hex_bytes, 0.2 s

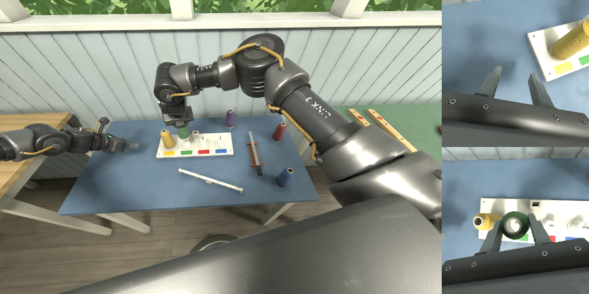R -181 463 499, -16 87 48, 95 0 31, 46. L -429 544 450, 30 76 58, 89 0 -46, 50. Base. Head -14 52. Camera 638, 0 79 62, 100 0 0

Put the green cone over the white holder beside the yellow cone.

7727F78EF800800800B408008008008008008008B0800800800800800
